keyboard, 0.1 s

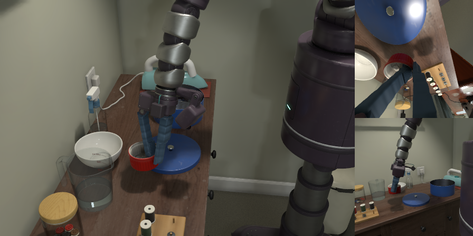R -60 673 817, -16 95 -27, 88 1 -47, 6. Camera 778, 0 55 84, 100 0 0

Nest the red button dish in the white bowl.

> a18 r2 w11 e2 x6
